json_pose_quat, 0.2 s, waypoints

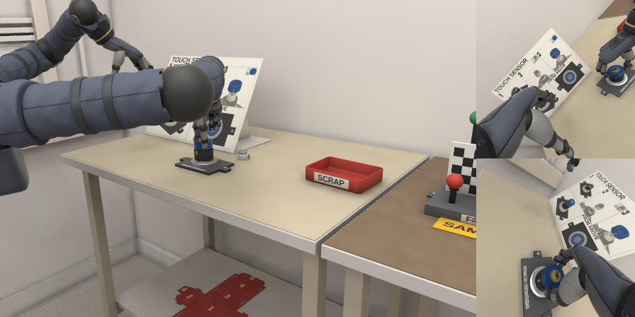R 555 -76 917, 1 0 -100, 40 92 0, 42, tips 15 18 124, 25 74 125, 6 75 126, -10 42 56, -22 42 51. L 458 144 1062, 0 0 -100, -100 0 0, 96, tips 15 12 123, 21 -106 124, 4 -106 125, -13 -107 122, -28 -104 102. Base. Camera 30 -1017 1209, 53 79 -30, 82 -57 -3
{"right": {"position": [0.555, -0.076, 0.917], "rotation": [0.004, 0.203, 0.979, -0.001], "gripper": 0.042, "thumb": [0.015, 0.018, 0.124], "index": [0.025, 0.074, 0.125], "middle": [0.006, 0.075, 0.126], "ring": [-0.010, 0.042, 0.056], "little": [-0.022, 0.042, 0.051]}, "left": {"position": [0.458, 0.144, 1.062], "rotation": [0.000, 0.707, -0.707, 0.000], "gripper": 0.096, "thumb": [0.015, 0.012, 0.123], "index": [0.021, -0.106, 0.124], "middle": [0.004, -0.106, 0.125], "ring": [-0.013, -0.107, 0.122], "little": [-0.028, -0.104, 0.102]}, "base": [0.000, 0.000, 0.000]}

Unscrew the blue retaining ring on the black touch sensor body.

{"right": {"rotation": [-0.001, -0.194, 0.981, -0.001], "gripper": 0.027, "thumb": [0.015, 0.041, 0.118], "index": [0.023, 0.061, 0.122], "middle": [0.005, 0.061, 0.120], "little": [-0.021, 0.041, 0.052]}, "base": [0.000, 0.000, -0.001]}
